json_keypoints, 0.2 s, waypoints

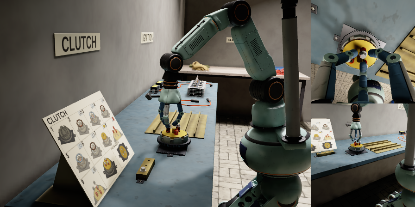R 392 214 100, 0 -1 -100, -17 -99 1, 28, tips 0 -22 147, 19 11 146, -19 11 147. Base. Camera 290 1419 476, 13 -96 -24, -99 -14 3
{"arm": {"points": [391.8, 214.2, 219.7, 395.8, 237.3, 99.6, 387.6, 189.8, 99.9], "thumb": [0.0, -22.4, 146.6], "index": [19.2, 10.5, 146.5], "middle": [-19.1, 11.1, 146.6]}, "base": [0.0, 0.0, 0.000]}

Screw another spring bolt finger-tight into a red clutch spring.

{"arm": {"points": [392.6, 214.5, 242.7, 396.8, 237.9, 122.6, 388.5, 190.0, 122.9], "thumb": [0.0, -22.3, 146.5], "index": [19.7, 10.5, 146.4], "middle": [-19.2, 11.1, 146.2]}}
